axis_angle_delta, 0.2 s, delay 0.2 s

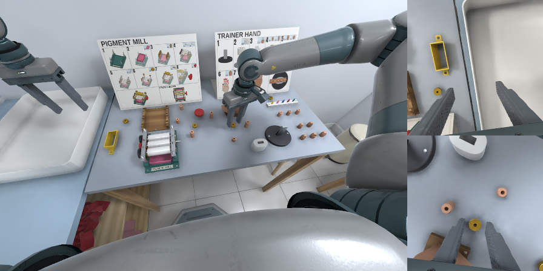R 497 -224 30, 0 0 -100, -25 97 0, 40. L 583 398 148, 1 0 -100, 2 100 0, 80. Camera 126 -13 500, 56 -11 -82, -19 -98 0

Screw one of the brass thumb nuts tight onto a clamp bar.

right position: 0.0 0.0 -1.5; gripper: 0.0
left position: 0.0 0.0 0.0
